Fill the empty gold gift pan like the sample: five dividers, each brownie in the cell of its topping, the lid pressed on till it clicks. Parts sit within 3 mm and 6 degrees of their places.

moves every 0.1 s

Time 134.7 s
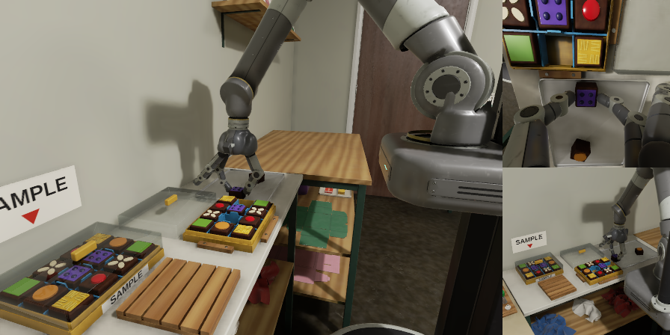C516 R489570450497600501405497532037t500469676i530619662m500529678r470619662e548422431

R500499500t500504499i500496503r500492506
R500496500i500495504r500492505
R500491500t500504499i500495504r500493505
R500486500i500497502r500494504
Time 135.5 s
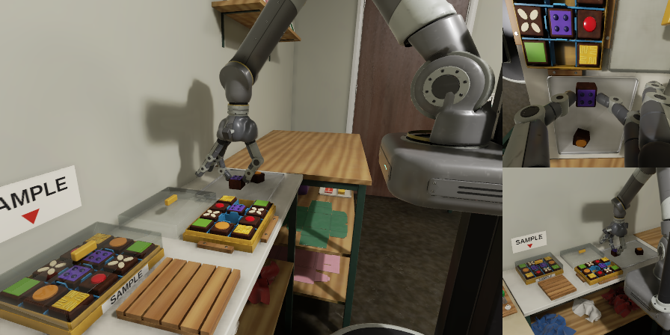C516 R489559447497600501405497532035t500470675i530608670m500528678r470605671e554416425

R498491448
R498496441
R498500438500499500500e497495478
R498504439
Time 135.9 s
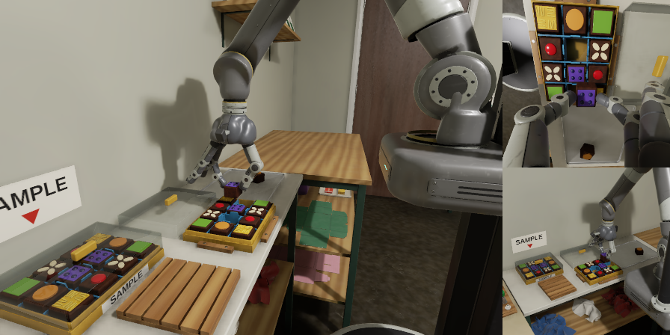C516 R487557425496600501405496532035t500470675i530608670m500528678r470605671e554413414

R499508449
R499511462
R500507480
R500502494
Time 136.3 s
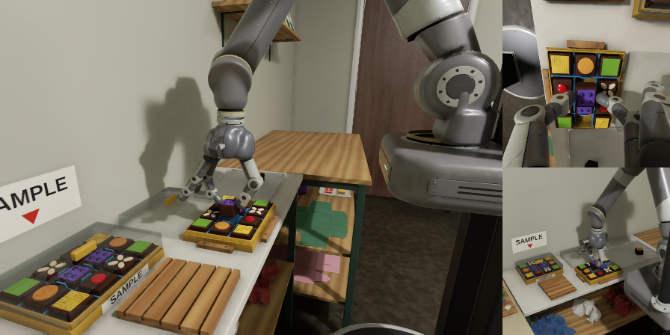C516 R486560405497600502405496531035t500470675i530608670m500528678r470605671e549413408

hold
R500500501
hold
hold
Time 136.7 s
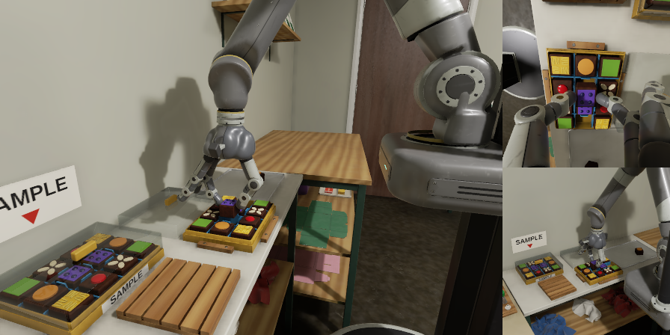C516 R486560405496600501405496531034t500470675i530608670m500528678r470605671e549413408

hold
R500501500
hold
hold
hold
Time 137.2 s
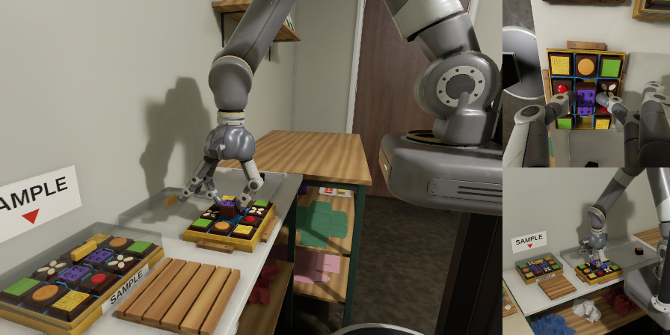C516 R486561405496600501405496531034t500470675i530608670m500528678r470605671e549413408

R500503501500501500500m500495499
R501508501500502500500
R501509500
R501508500
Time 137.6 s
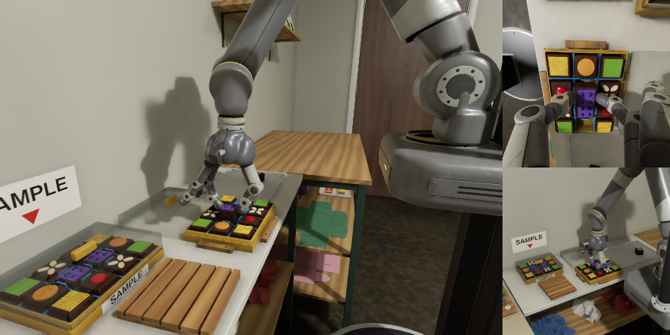C516 R487564405497600501406496533034t500470675i530608670m500528678r470605671e547415408

hold
R500501500
hold
hold
R500501500t500502500i500503498m500497499
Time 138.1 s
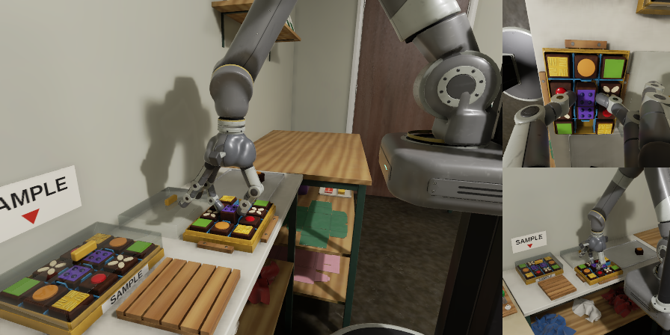C516 R487565405496600501406496533034t500470675i530608670m500527678r470605671e546415408

Rt500499500i500501500m500500501
R500501500t500498500m500502500
R500501500t500497500m500503500
R500500500t500496500i500499501m500504500
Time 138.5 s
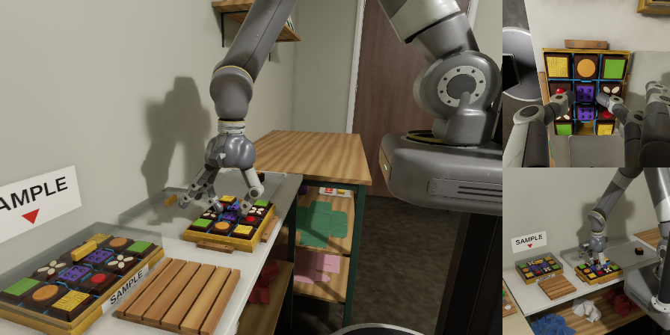C516 R487565405496600501406496533038t500468676i530608670m500530678r470605671e546415408

R500497500t500493500i500505496m500507500r500506496
R500491500t500493500i500511492m500506500r500513492
R501487503500499500500t500495500r500514490
R504487521500493500500i500511491m500502500r500512491
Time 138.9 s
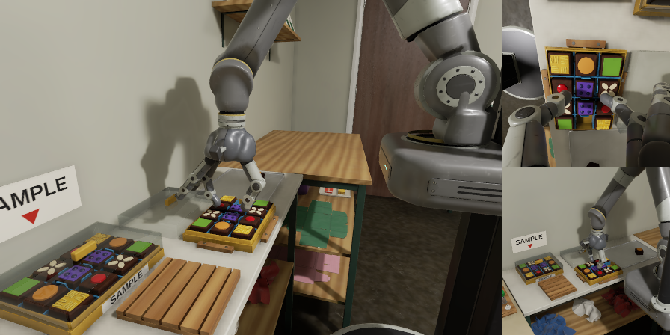C516 R487561406496600501405496531051t500461676i530618663m500536678r470618663e549414408

R507490541500487500500i500507494
R510493554500481500500m500501500r500503497
R511496559500478500500i500505496r500505496
R511498561500476499500
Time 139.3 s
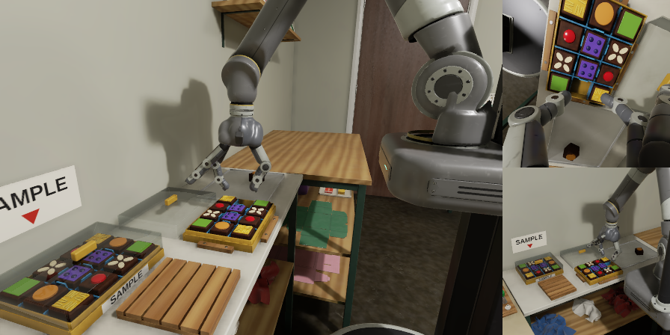C516 R492558430496600500400496501052t500461676i530624658m500537678r470619662e556413419

R511500561500474499500r500503497
R511502561500473500500r500505496
R511502561500472500500
R511503561501473500500r500505496
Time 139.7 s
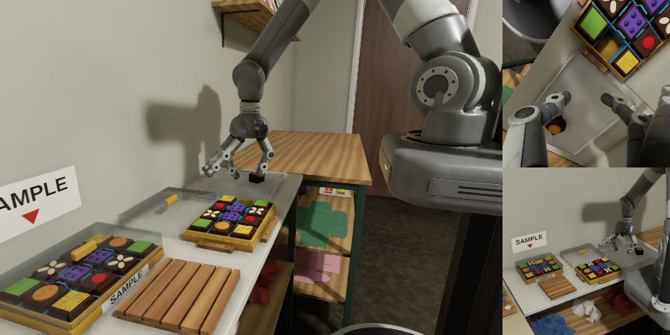C516 R497559454497600498407496465053t500461676i530625657m500537678r470621660e562417434

R511505561501474500500r500504496e514516537
R510507560500475500500r500502498
R510509559500477500500
R509511549501482500500
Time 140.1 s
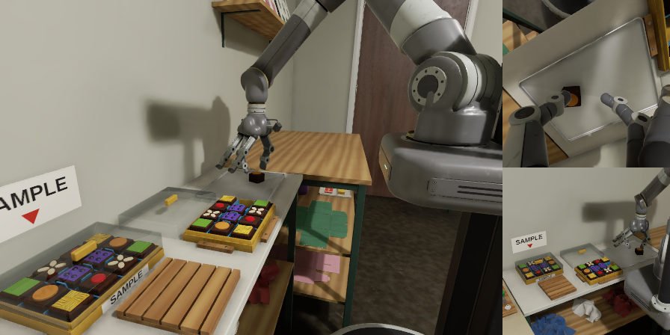C516 R503563484498600496429496430053t500461676i530625657m500537678r470624657e568425451

R507511536501488500500
R503507519501494500500
hold
hold
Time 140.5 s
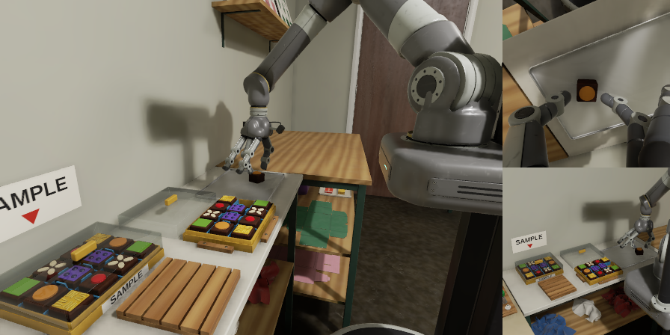C516 R504565491498600497435496424053t500461676i530625657m500537678r470624657e570430456

hold
hold
hold
R500506499t500505500m500495500
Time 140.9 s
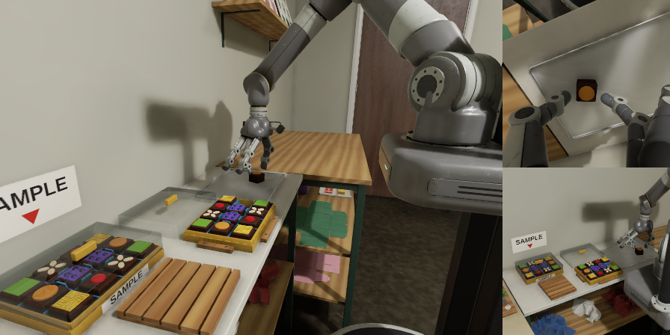C516 R504565491498600497435497424052t500461676i530625657m500537678r470624657e569430456

R500512499
R499512500m500495500
R500508500t500505500m500495500
R500504500t500504500m500495500
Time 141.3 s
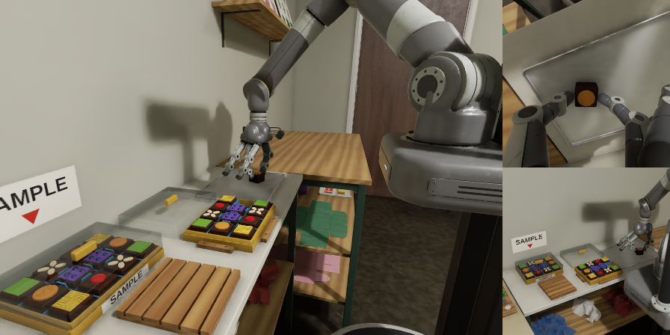C516 R504570491498600497435497424042t500466676i530625657m500531678r470624657e568432458

Rt500504500m500495500
Rt500501500m500498499
Rt500503499i500496503m500494498r500495504
Ri500493506r500493506
Rt500504499i500493506m500494499r500493506
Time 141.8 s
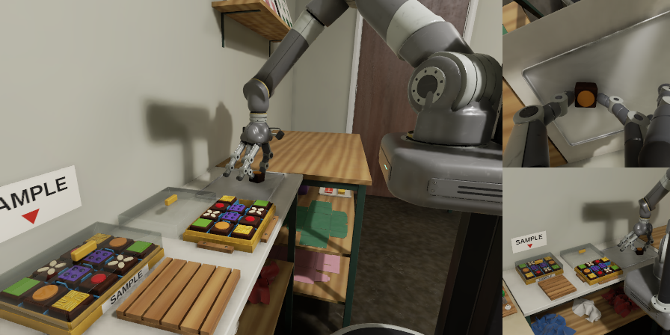C516 R504570491498600497435497424037t500468675i530620661m500529678r470620661e568432458

R500498500i500492506r500492506
R500496500i500492506r500492506
R500491499i500493505r500493505
R500486499i500493505m500495499r500493504
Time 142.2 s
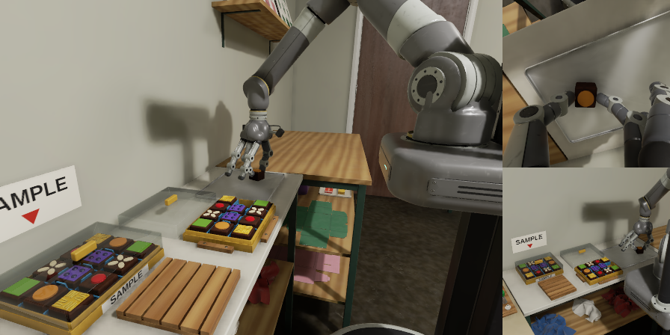C516 R504567491498600497435497424036t500468675i530611667m500528678r470611668e568431457

R500480500
R500478497500499500500r500496502
R498482480500497500500
R495487459500494500500
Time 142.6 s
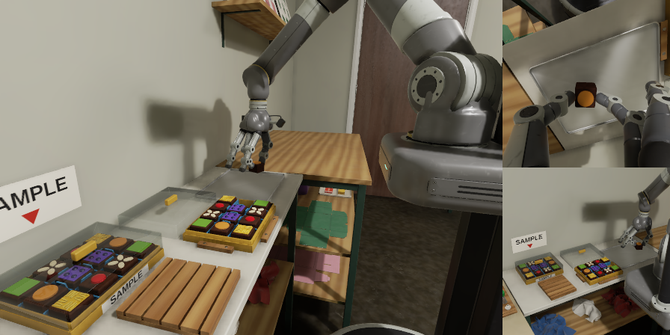C516 R503559485498600497438496422035t500468675i530608670m500527678r470606670e571426452

R492491444500491500500
R491494438500489500500
R491498436500487500500
R491500435499487500500
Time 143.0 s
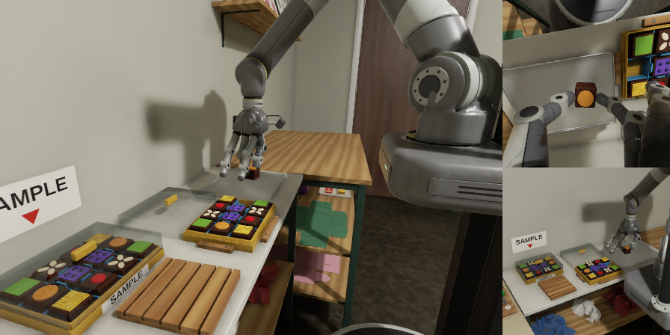C516 R499557457498600498453497412035t500469675i530607670m500527678r470606670e568418441

R492503436499488499500e491494484
R492505438499488500500
R493508447499490500500
R494509459500493500500
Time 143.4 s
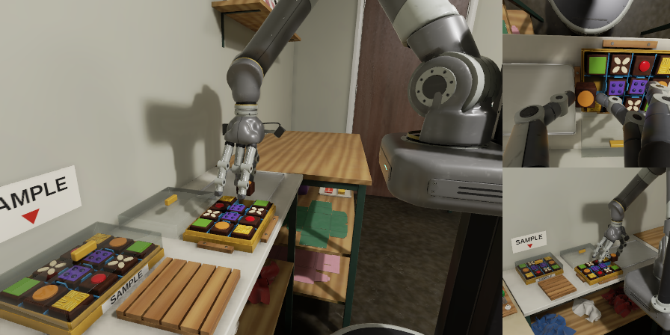C516 R495560432499600497468497405035t500469675i530607670m500527678r470606670e562417434

R497506478
R500502494
Rt500504499r500499501
R500500501499500500500
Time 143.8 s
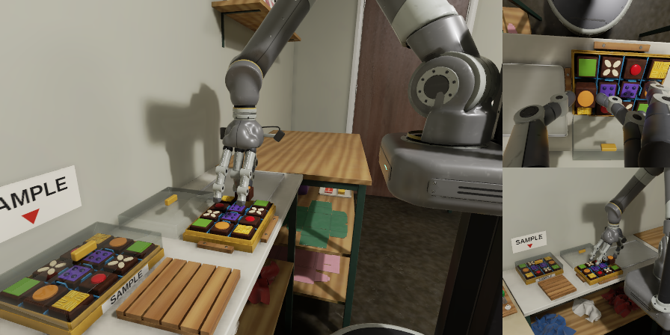C516 R494561428499600497469497405035t500469675i530607670m500527678r470606671e560417432

hold
hold
R500504500
R499509500
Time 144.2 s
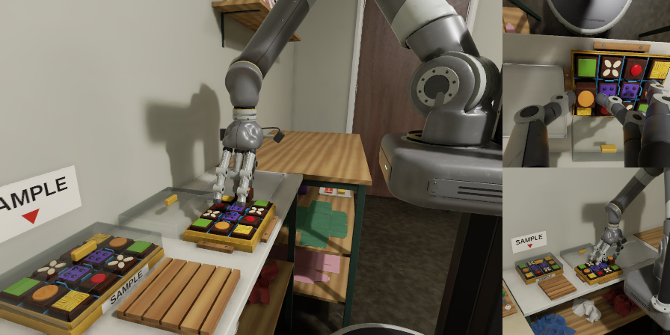C516 R494562428499600497469496405034t500469675i530607670m500527678r470605671e560417433

R499510501
R500507501
hold
R500501499
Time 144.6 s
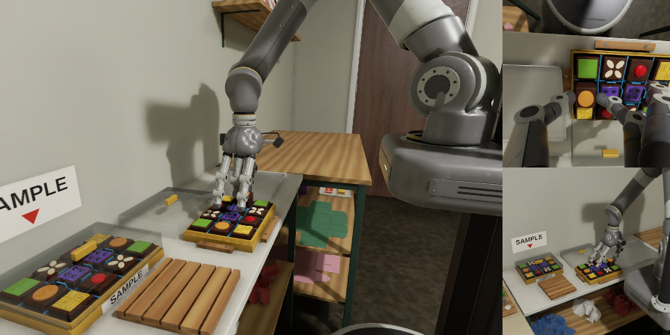C516 R494565428499600497469496405034t500469675i530607670m500527678r470605671e557419434

hold
hold
R501500501t500503500
R501501501t500501500m500499500
Rt500499500m500501500
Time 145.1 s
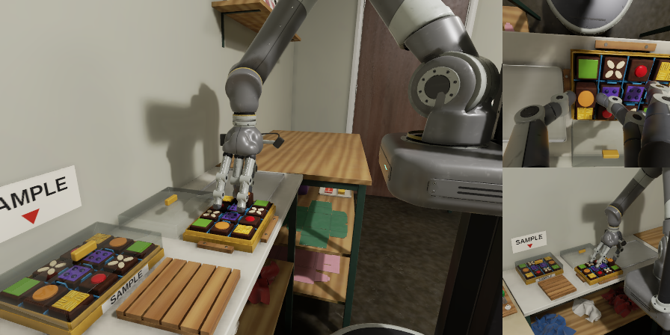C516 R494565428499600497469496405034t500469676i530607670m500527678r470605671e557419434

R500501500t500498500m500502500
Rt500496500m500503500
R500498500t500495500m500504500
R500491500t500493500i500508494m500508500r500509494
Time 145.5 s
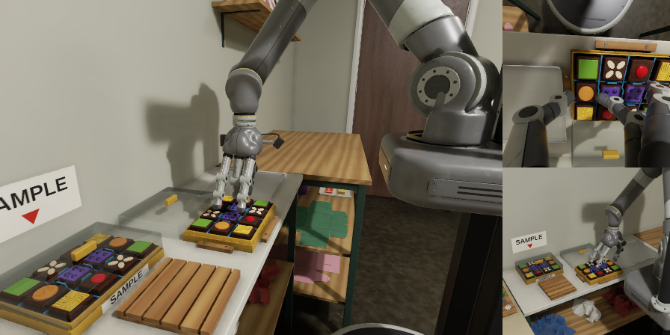C516 R494565428499600497469496405041t500466676i530607670m500530678r470605671e557419434

R496486499i500512491m500507500r500514490
R479484497500499500500i500513490r500515489
R458485496i500510492r500511492
R444490495500499500500i500506495m500501500r500507495
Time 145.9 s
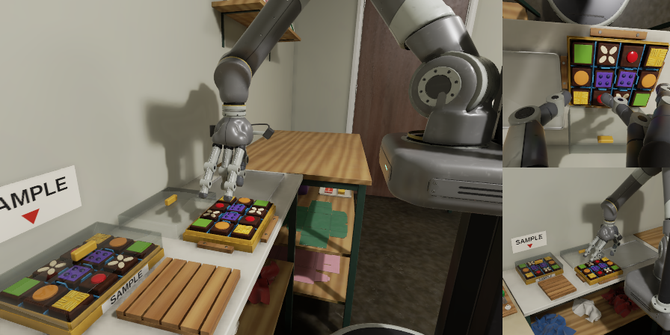C516 R485558428499600497470496405053t500461676i530621660m500537678r470621660e556420434

R438496494500498500500i500504497
R436500493r500501499
R438504493r500501499
R448508494500499501500
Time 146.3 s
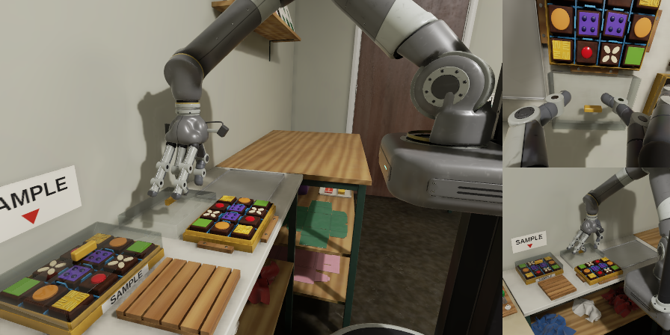C516 R460558426499600496471496404053t500461676i530625657m500537678r470623659e538432435

R460510496r500502498
R478506498
R494502500
Rr500503497
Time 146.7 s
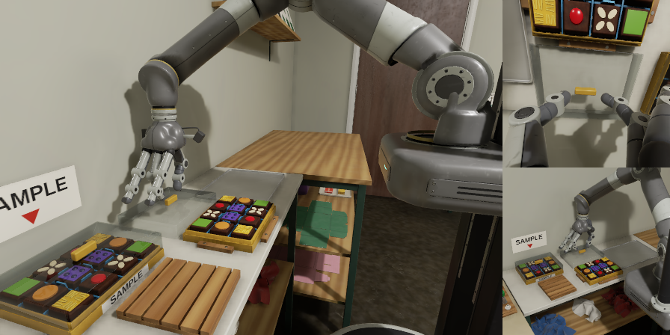C516 R446561424499600496472496404053t500461676i530625657m500537678r470622659e530440434

hold
R500501500t500504500m500496500r500502498
R500507500500502500500t500505500m500495500
R501512500500504500500m500495500
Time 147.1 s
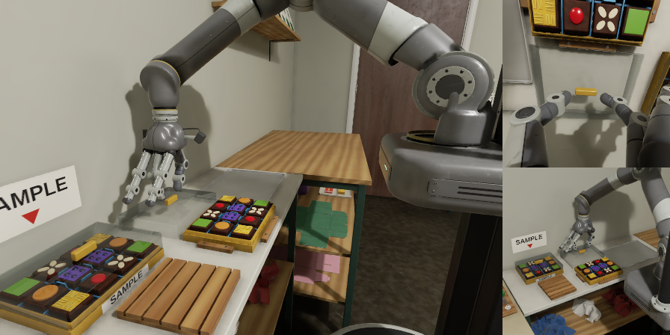C516 R446562424499600496471496404048t500463676i530625657m500535678r470622660e530440434

R500512500t500505500m500495500r500503497e497506503
R500508500t500505500m500495500e498505503
Rt500505500m500495500e499502502
R500502500m500500499
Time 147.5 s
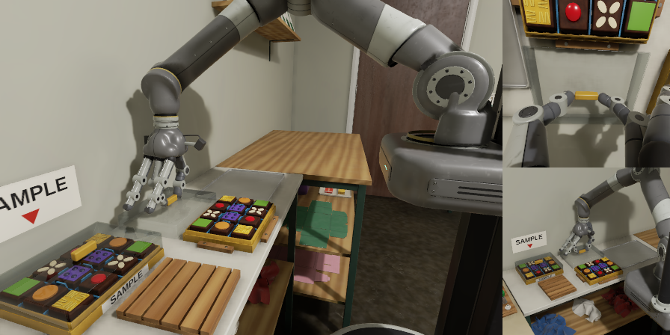C516 R446565425499600497469496405041t500467676i530625657m500531679r470621660e529442435

Rt500501500m500496499
R501502500500500500500t500504499i500498502m500491498r500501499
R500501500t500506498i500493506m500487497r500497503
R500498500i500491508r500493505
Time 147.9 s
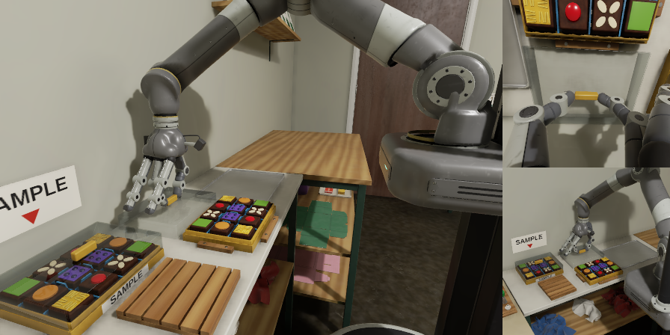C516 R446565425499600497469497405039t500468676i530621661m500530678r470619663e529441435

R500492500i500491507r500492506
R500485500i500491506r500492506
R501479500i500493505r500492505
R503476499
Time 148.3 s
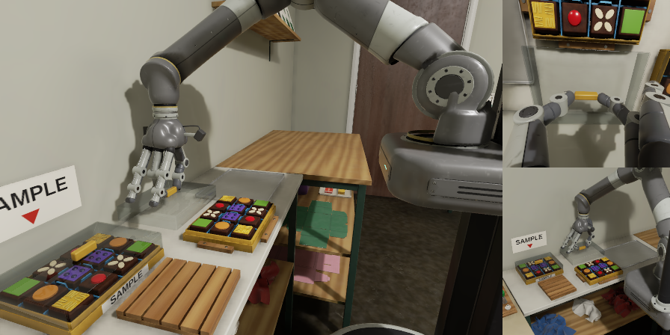C516 R446558424498600497469496405039t500468676i530606671m500530678r470608670e531438434

R518479495
R535484490i500502499r500494503
R548488485r500493504
R555493483r500493504
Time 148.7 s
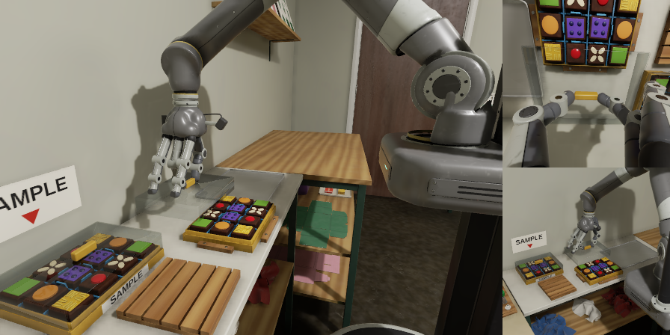C516 R460552420498600497469496405039t500468676i530607671m500530678r470602673e542427431

R558499482r500494503
R557504483
R548508485e523484493
R536510489r500498501
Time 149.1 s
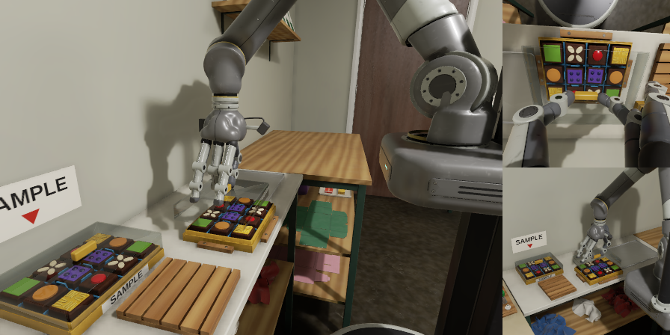C516 R485554411498600497469496405039t500468676i530608670m500530678r470597676e555416426

R519507495
R506502498
hold
hold
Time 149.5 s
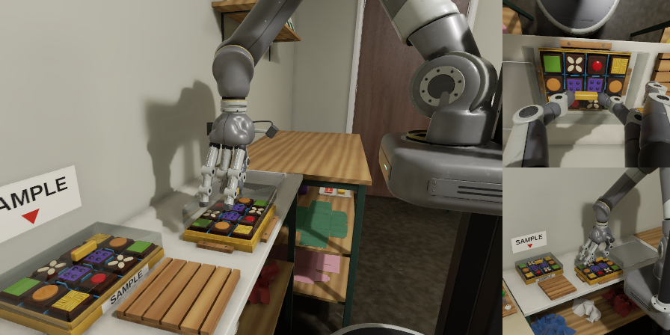C516 R488555410498600497469496405039t500468676i530608670m500530678r470595676e557415425

R500506501
R500511502500500499500
R499510502
R499508500
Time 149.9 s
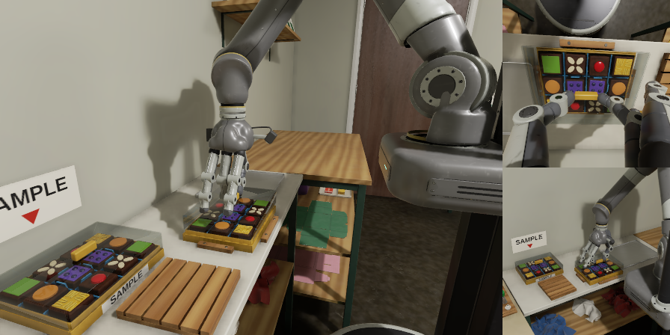C516 R488559411499600497469497405039t500468676i530608670m500530678r470595676e554417427

R500508499
R500510500
R500509501
R500511500
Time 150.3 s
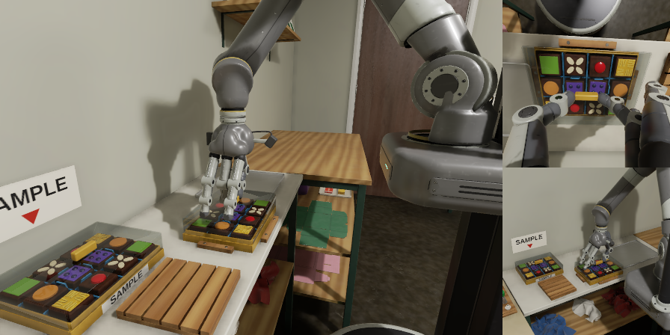C516 R488561411499600498469497405039t500468675i530608670m500530678r470595676e552418427

R500512500
hold
R501507500
R501503500
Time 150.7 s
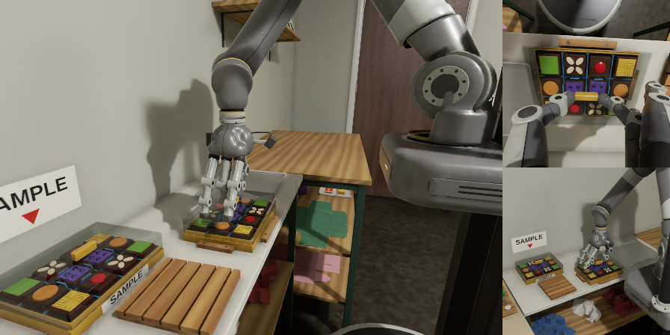C516 R488561411499600498469498405039t500468675i530608670m500530677r470595676e552418426

R501499500
R501496501
hold
R500497500
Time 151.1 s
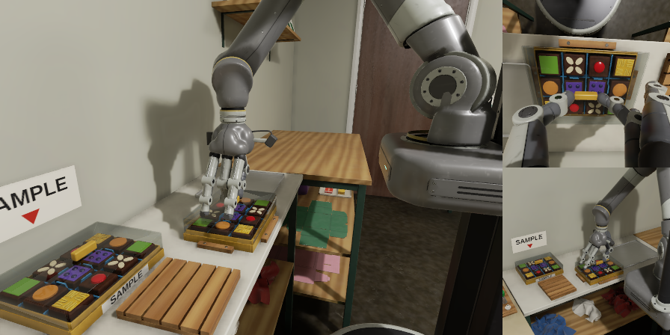C516 R488561411499600497469497405039t500467675i530608670m500530678r470595676e553417427

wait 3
R500499500t500504499m500495499
Rt500501500m500500499
R500499500t500498500m500502500
R500500500t500497500m500503500
Rt500496500m500503500
R500498500t500492500i500505497m500508500r500508496
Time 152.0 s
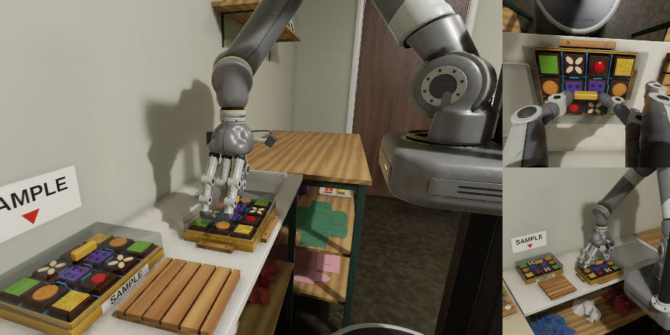C516 R488561411499600497469497405045t500464676i530608670m500533678r470595676e553417427

R501491500t500485500i500509494m500516500r500517491
R501482500t500481500i500507495m500520500r500518489
R502470499i500506495r500514490
R504458499i500508494r500507495
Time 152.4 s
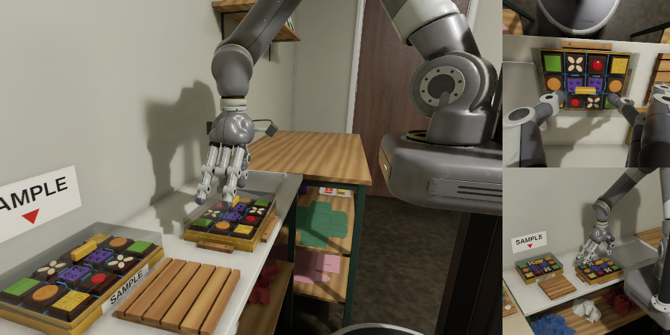C516 R489552411499600497469497405081t500447676i530616664m500551678r470611668e559414424

R509449498i500508493r500508494
R514447496i500510492
R519452494i500505496
R522460493i500503497r500505496
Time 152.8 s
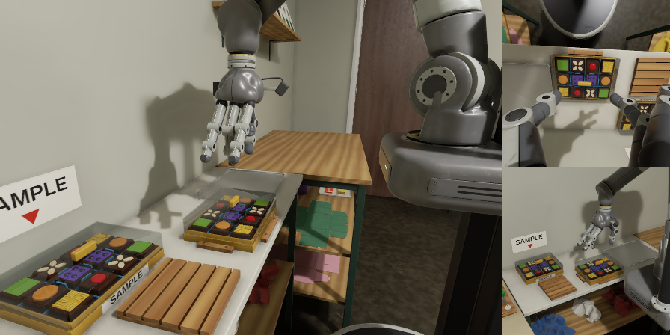C516 R494530409498600497469497405087t500444676i530623658m500554678r470619662e576404409

R520473494r500505495
R514486495i500501499r500505495
R507494498i500501499r500505496
hold
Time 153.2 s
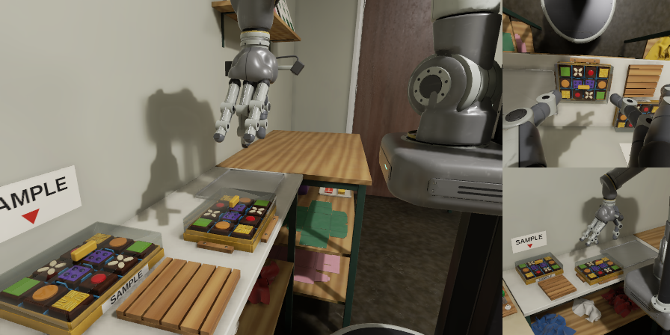C516 R501522407499600497469497405087t500444676i530624657m500554678r470620661e584401395

hold
R500500500500500500500
R500500500
hold
